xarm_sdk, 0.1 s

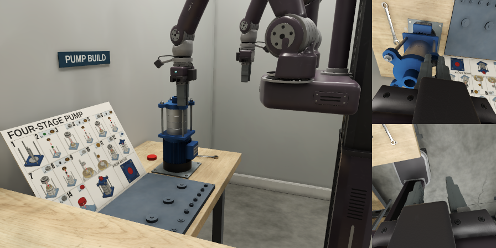R 287 -294 1043, 1 0 -100, 6 -100 0, 44. L 412 90 993, -1 0 -100, 2 100 0, 12. Base. Camera -24 996 1180, 41 -88 -26, -91 -42 0
right.set_servo_cartesian([287.2, -294.4, 1042.7, -179.9, -0.6, 3.3])
right.set_gripper_position(401)
left.set_servo_cartesian([411.5, 90.4, 993.1, 180.0, -0.5, 179.1])
left.set_gripper_position(107)
base.move(0.0, 0.0, 0.0)

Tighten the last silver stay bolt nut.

right.set_servo_cartesian([287.3, -294.3, 1042.6, -180.0, -0.6, 3.3])
left.set_servo_cartesian([412.0, 90.6, 993.4, 180.0, -0.5, 179.1])
left.set_gripper_position(0)
